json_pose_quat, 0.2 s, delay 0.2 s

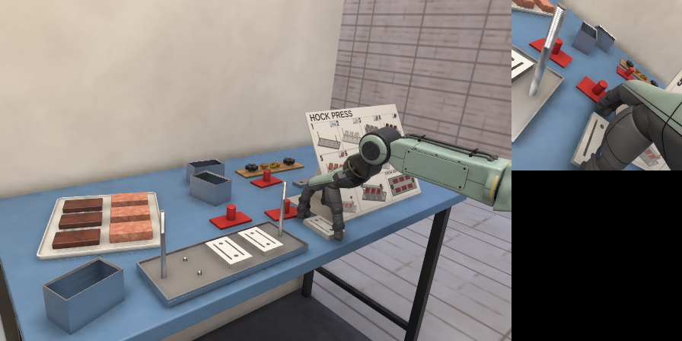R 553 -191 21, 1 -1 -100, 86 -51 1, 108, tips 19 -7 149, 30 120 150, 8 120 150, -13 49 80. Base. Camera 333 654 448, 41 -85 -33, -89 -45 6
{"arm": {"position": [0.553, -0.191, 0.021], "rotation": [0.004, 0.868, 0.497, 0.001], "gripper": 0.108, "thumb": [0.019, -0.007, 0.149], "index": [0.030, 0.120, 0.150], "middle": [0.008, 0.120, 0.150], "ring": [-0.013, 0.049, 0.080]}, "base": [0.000, 0.000, 0.000]}

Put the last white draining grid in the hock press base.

{"arm": {"position": [0.553, -0.191, 0.018], "rotation": [0.005, 0.868, 0.497, 0.001], "gripper": 0.098, "thumb": [0.019, -0.002, 0.149], "index": [0.030, 0.115, 0.150], "middle": [0.008, 0.116, 0.150]}}
